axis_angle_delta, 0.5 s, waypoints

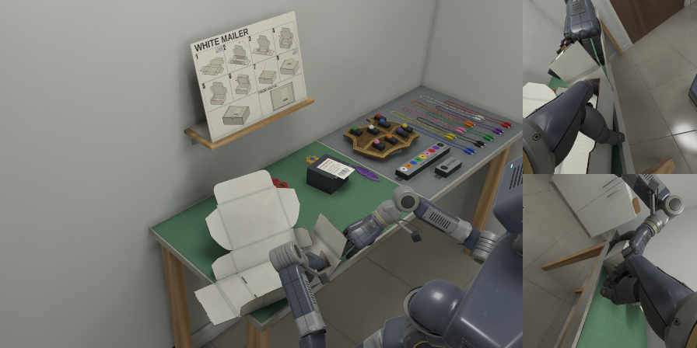R 507 -31 807, 41 13 -90, -8 99 11, 3, tips 20 38 125, 21 54 125, 5 58 127, -10 40 66, -22 39 60. L 504 121 776, 4 -5 -100, -24 97 -6, 77, tips 15 -1 124, 24 -94 126, 6 -93 125, -10 -40 66, -21 -39 60. Base. Camera -263 921 1952, 64 -51 -58, -62 -78 1

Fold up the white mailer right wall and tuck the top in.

right position: 0.2 0.0 -0.4; rotation: -1.00 -0.08 0.00 17.2; gripper: 0.0; thumb: -0.2 2.8 -1.1; index: -0.1 -1.3 -0.5; middle: 0.0 -1.6 -0.8; ring: 0.0 0.0 -0.4; little: 0.1 0.0 -0.3
left position: -0.1 0.0 -1.5; rotation: 0.81 0.58 -0.02 2.9; gripper: 8.4; thumb: 0.0 0.1 0.0; index: 0.0 0.2 -0.1; middle: -0.2 -1.2 0.2; little: 0.0 0.0 -0.1
base: 0.0 0.0 0.0
